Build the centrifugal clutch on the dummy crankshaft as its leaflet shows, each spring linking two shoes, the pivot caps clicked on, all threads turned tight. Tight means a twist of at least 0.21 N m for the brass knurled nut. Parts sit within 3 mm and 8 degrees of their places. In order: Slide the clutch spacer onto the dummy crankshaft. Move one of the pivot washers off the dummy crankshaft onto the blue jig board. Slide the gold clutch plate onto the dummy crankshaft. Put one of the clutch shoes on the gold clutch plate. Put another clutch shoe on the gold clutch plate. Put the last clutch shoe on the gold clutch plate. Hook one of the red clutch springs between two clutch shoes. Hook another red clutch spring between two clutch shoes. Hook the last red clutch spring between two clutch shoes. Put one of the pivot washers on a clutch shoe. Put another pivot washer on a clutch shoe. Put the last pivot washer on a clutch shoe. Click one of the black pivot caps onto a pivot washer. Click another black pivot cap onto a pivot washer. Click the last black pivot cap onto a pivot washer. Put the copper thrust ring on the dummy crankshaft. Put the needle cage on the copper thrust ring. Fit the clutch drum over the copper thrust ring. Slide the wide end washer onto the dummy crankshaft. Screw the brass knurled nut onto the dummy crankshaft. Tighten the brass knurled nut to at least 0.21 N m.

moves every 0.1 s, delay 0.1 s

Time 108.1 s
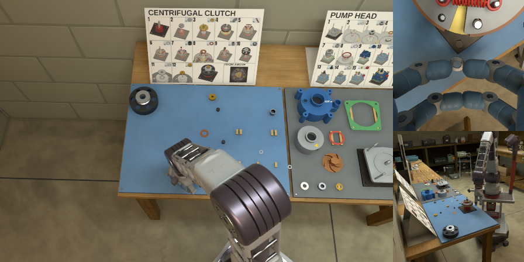C567 R493785330499600500577501436010t518487631i518512631m482510629r482498627e526651277

R515493510499503499500
R509501505
R504504503500500500500
hold
hold
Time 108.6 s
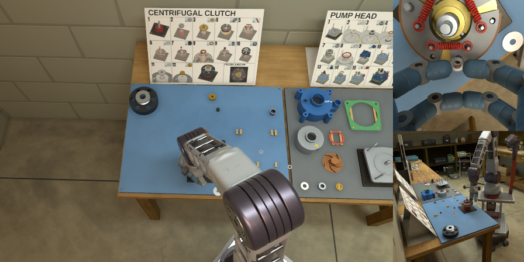C567 R499783334499600499574500433010t518487631i518512631m482510629r482498627e527651278

hold
hold
R500501499
R500503499
R500504500
R500505500
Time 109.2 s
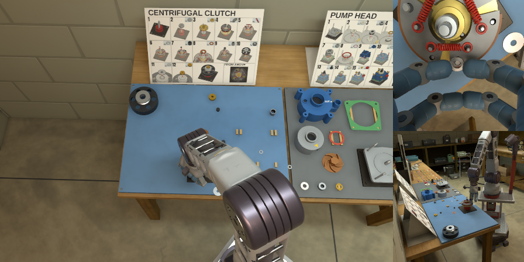C567 R499784334500600500574500433010t518487631i518512631m482510629r482498627e527651278

R500505500
R500504500t500508495i500490494
R500504500
R500504500t500504498i500495497m500496498r500502499
Rt500499500i500499500m500499500r500501500
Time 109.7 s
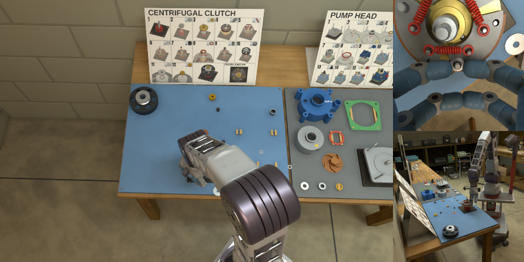C567 R499787334500600500574500433010t518487631i518512631m482510629r482498627e526651280

Ri500501500m500501500r500499500
hold
Rt500498500i500502500m500501499r500499500
Ri500502500m500501499r500498500
Rt500496500i500503500m500503500r500497500
Rt500498500i500502500r500495501
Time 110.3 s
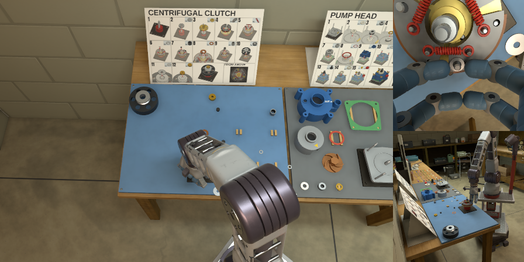C567 R499787334500600500574500433015t518484631i518515631m482512629r482495628e526651280

Rt500500499m500502501r500491502
Rt500501500r500492502
Rm500501501
hold
hold
R500491500t500499500i500501500m500502500r500498500
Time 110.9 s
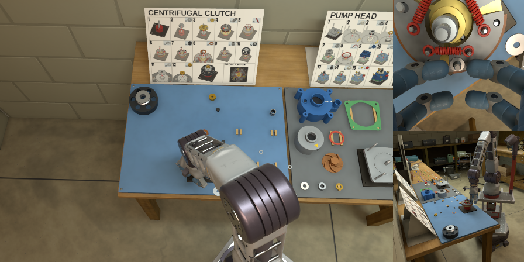C567 R499787334500600500574500433016t518484631i518516631m482515630r482486630e526651280

R501481500r500497500
R504470500500498500500i500501500r500498501
R509465501500496500500
R518470505500493500500
R528482509500491500500
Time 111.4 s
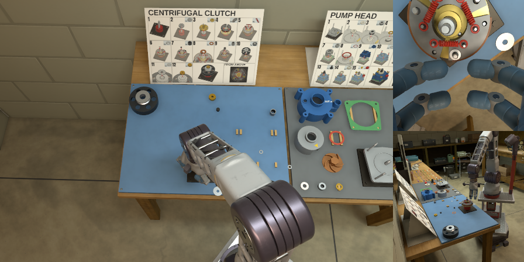C567 R501773334499600500577501436018t518483631i518517631m482516630r482483631e533649269

R538497513500488499500
R546508514500485499500
R551514513500484499500
R553515509500484500500
R553516505500484500500
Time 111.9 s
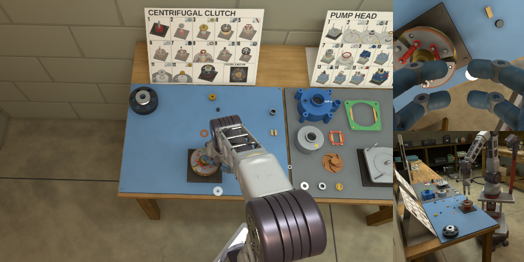C567 R525774340499600500591501458018t518483631i518517631m482516630r482483631e536649272

R554516502500484499500
R554515499500484499500
R553516496500484499500
R552516492501484499500
R551517491501484499500
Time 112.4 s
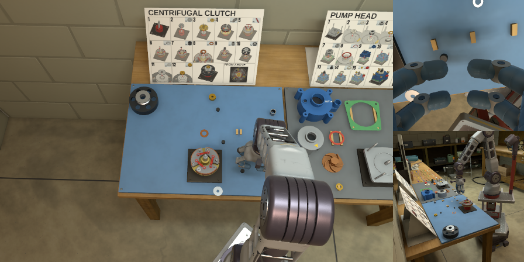C567 R553783340499600499599501486018t518483631i518517631m482516630r482483631e543650279

R552517496500484499500
R552518501500485499500
R547520503500488499500
R539522503500492499500
R524521502500496499500
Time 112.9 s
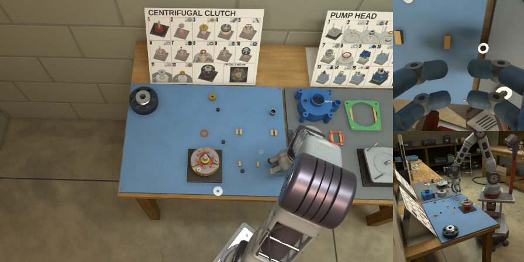C567 R580792339498600500599502512018t518483631i518517631m482516630r482484631e556655290

R511518501
R502511500
R500504500500500499500
hold
hold
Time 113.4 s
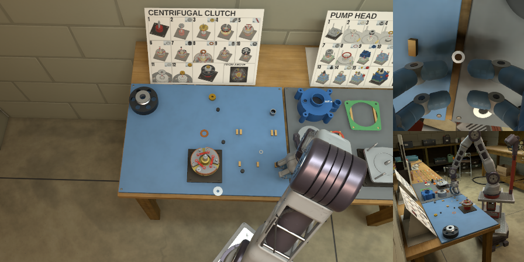C567 R584799339500600500599501514018t518483631i518517631m482516630r482484631e559657294

R500506500
R500513500
R500514500
R500509500
R500504500
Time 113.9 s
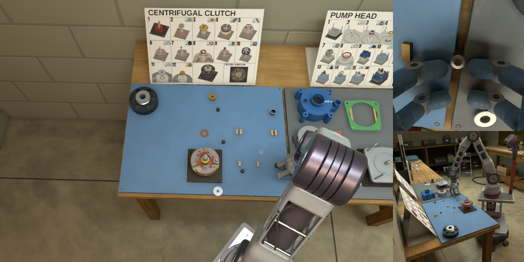C567 R584803340500600500599500514018t518483631i518517631m482516630r482484631e561659298

hold
R500502500t500502500i500498500m500499500r500502500
Rt500506500i500495500m500495500r500505500
hold
Ri500496500m500496500r500505500
Rt500498500i500500501m500496500r500505500
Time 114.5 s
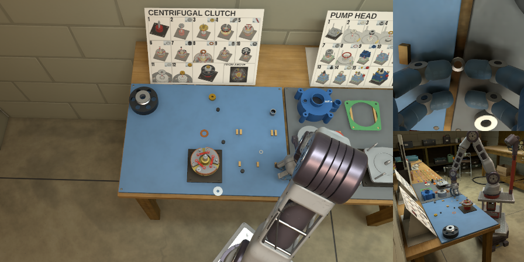C567 R584803340500600500599500514010t518487630i518514630m482512630r482488630e561659298

Rm500496500r500505500
Rm500496500r500505500
Rm500496500r500505500
Rm500496500r500503500
Rt500502500i500497499m500498499r500502499
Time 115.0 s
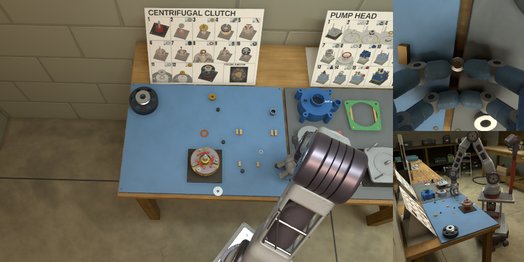C567 R584803340500600500599500514011t518486630i518513630m482508630r482494631e561659298

Rt500505498i500493497m500494497r500506496
Rt500508497i500489495m500491495r500510494
Rm500491495r500510494
Rm500491495
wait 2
R498494500
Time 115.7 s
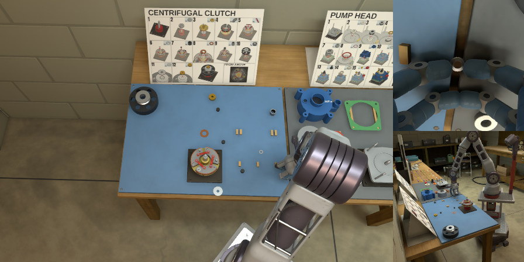C567 R584803340500600500599500514010t518487630i518513630m482507630r482495630e561659298

R495487501500498500500
R483481501500492500500
R470479502500485500500
R459480503500477500500
R454482503500473500500
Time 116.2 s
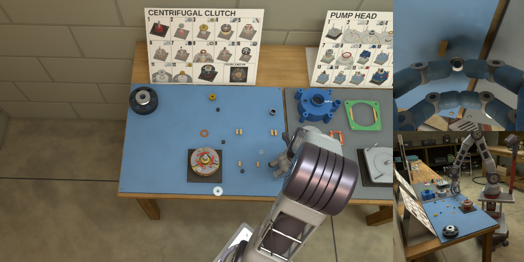C567 R572794341500600500594500535010t518487631i518512631m482507630r482495630e552654290

R452484503499471500500
R451486503499471501500
R450487504500471501500
R450487504500470501500
R450488504500470501500
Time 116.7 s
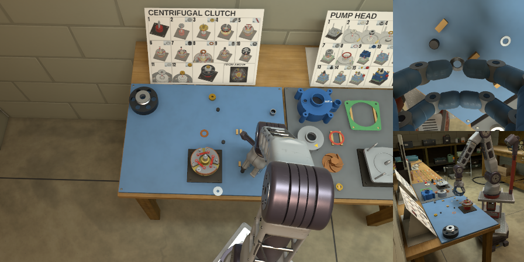C567 R546786342501600500562500578010t518487631i518512631m482507630r482495630e540651282

R451489504500472501500
R454491503500477501500
R460493503500483501500
R471498502500491501500
R482503502
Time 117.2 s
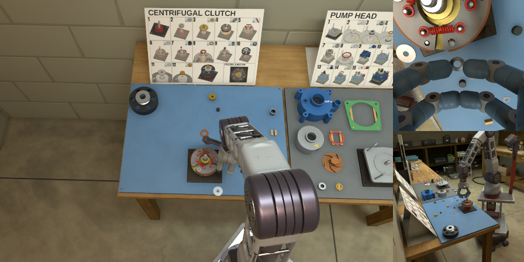C567 R524782344501600500529500596010t518487631i518512631m482507630r482495630e534651280

R492503501
hold
R500500500500500501500
hold
hold
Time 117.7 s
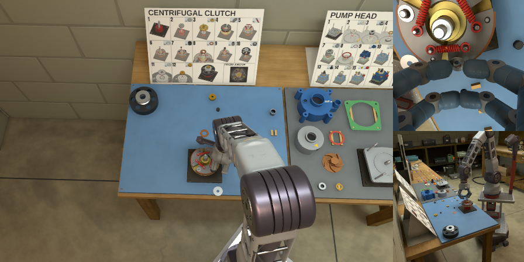C567 R521783344500600500529500596010t518487631i518512631m482507630r482495630e533651281

Rt500508495
R501501499
R501502499
R500504500
R500505500
R500505500
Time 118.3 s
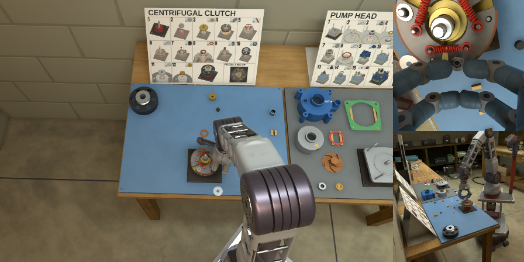C567 R522785344500600500529500596010t518487631i518512631m482507630r482495630e533651282

R500504500
R500504500
R500504500t500506496i500492496m500493496r500507496
R500503500t500502499i500497499m500497499r500503499
Rt500499500i500501500m500501500r500499500
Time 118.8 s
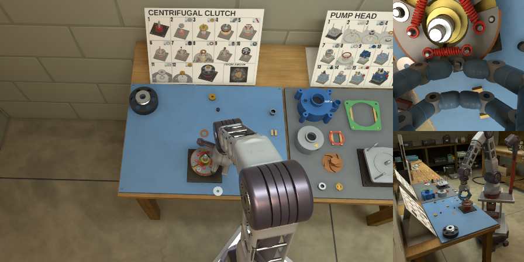C567 R522787344500600500529500596010t518487631i518512631m482507630r482495630e533652284

hold
Rt500498500
Rt500497500i500503500m500505500r500495500
Ri500504500m500507500r500491500
Rt500499499
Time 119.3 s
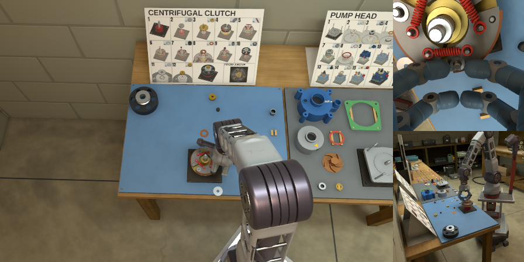C567 R522787344500600500529500596015t518484631i518515631m482512630r482490630e533652284

Ri500500499
Rt500501500i500499500
hold
hold
R504496502t500499500i500501500m500502500r500498500
R511493505500499500500
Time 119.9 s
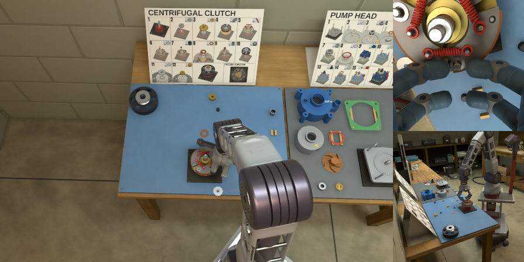C567 R522786344500600500529500596015t518484631i518516631m482515630r482484630e533652284

R524496510500493500500
R536502515500485500500i500501500
R544507518500478500500
R548510520500474499500
R549512520500472499500
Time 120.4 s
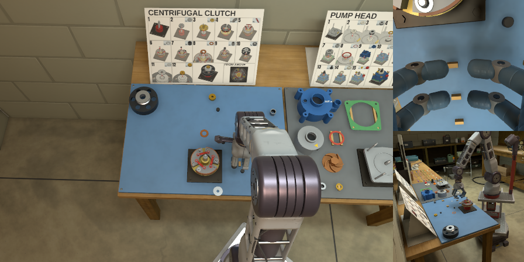C567 R542787352499600500499500600018t518483631i518517631m482517630r482483631e540654290

R548513520500472499500
R544516518500476500500
R537518515500481500500
R523518510501488499500
R511516504
